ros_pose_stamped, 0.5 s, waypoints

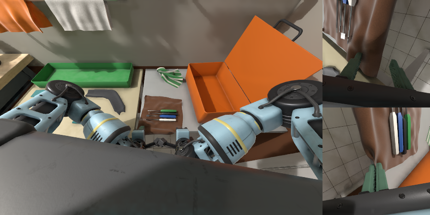R 371 -43 792, 65 11 -75, 74 14 66, 3. L 344 135 771, 64 12 -76, -74 -14 -65, 60. Base. Head 9 57. Camera 178 11 1308, 53 9 -84, 16 -99 0
right_pose: {position: {x: 0.3709, y: -0.0434, z: 0.7922}, orientation: {x: 0.598, y: 0.719, z: 0.268, w: 0.232}}
right_gripper: {position: 0.0026}
left_pose: {position: {x: 0.3436, y: 0.1351, z: 0.7709}, orientation: {x: -0.721, y: 0.599, z: -0.221, w: 0.270}}
left_gripper: {position: 0.0598}
base: {forward: 0.0000, left: 0.0000, turn_left: 0.000}
head: {pan: 0.162, tilt: 0.999}

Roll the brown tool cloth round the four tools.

right_pose: {position: {x: 0.3714, y: -0.0433, z: 0.7916}, orientation: {x: 0.598, y: 0.719, z: 0.269, w: 0.231}}
right_gripper: {position: 0.0000}
left_pose: {position: {x: 0.3479, y: 0.1356, z: 0.7700}, orientation: {x: -0.721, y: 0.600, z: -0.220, w: 0.268}}
left_gripper: {position: 0.0595}
head: {pan: 0.161, tilt: 0.999}
